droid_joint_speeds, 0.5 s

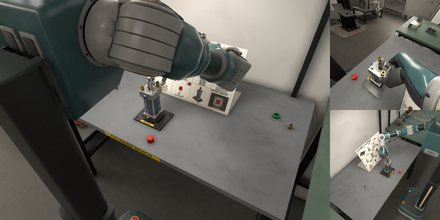R joints 53 13 -70 68 98 -82 -50, 434 86 196, -42 -10 -90, -23 97 0, 9, tips 15 29 124, 15 64 126, 6 43 74, -10 40 66, -22 39 59. Torso joints 900. Base. Camera -219 -387 771, 61 42 -67, 52 -85 -6

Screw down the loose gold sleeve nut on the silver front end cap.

[0.00, -0.01, 0.00, -0.01, 0.00, 0.00, 0.00, 0.91, 0.000, 0.000, 0.000, 0.000, 0.000, 0.000, 0.000, 0.000, 0.000, 0.000, 0.000, 0.000, 0.000, 0.000, 0.000, 0.000, 0.000, 0.000, 0.000]
